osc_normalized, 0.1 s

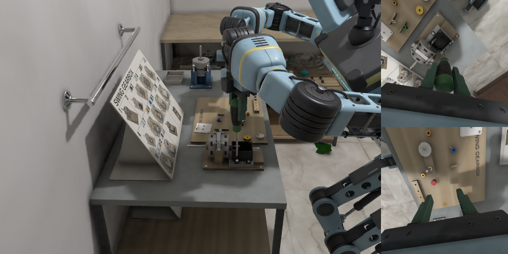R 482 -269 126, 0 0 -100, 100 -6 0, 52. L 495 95 195, -1 1 -100, -45 89 1, 32. Base. Camera 596 1053 721, 3 -86 -51, -100 -1 -3

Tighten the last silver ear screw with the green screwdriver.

[0.000, 0.000, 0.000, 0.000, 0.000, 0.000, 0.06, 0.001, -0.006, 0.006, -0.001, -0.001, 0.342, 1.00, 0.000, 0.000, 0.000]
